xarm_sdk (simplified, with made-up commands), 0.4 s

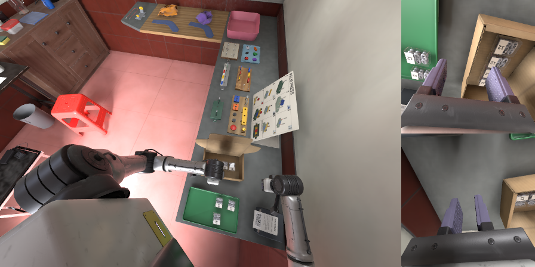R 471 -148 917, 0 -1 -100, -63 78 -1, 24. L 319 70 885, 4 -5 -100, 77 64 0, 68. Base. Camera 201 45 1629, 29 31 -90, 74 -67 0
right.set_servo_cartesian([471.1, -148.4, 917.0, -179.6, 0.0, -140.8])
right.set_gripper_position(220)
left.set_servo_cartesian([318.8, 70.3, 884.9, 179.8, 3.8, 129.4])
left.set_gripper_position(618)
base.move(0.0, 0.0, 0.0)

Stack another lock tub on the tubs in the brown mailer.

right.set_servo_cartesian([471.3, -147.9, 917.1, -179.6, 0.0, -140.8])
left.set_servo_cartesian([257.9, -7.4, 876.6, 179.9, 3.8, 129.4])
base.move(0.2, 0.0, 0.0)
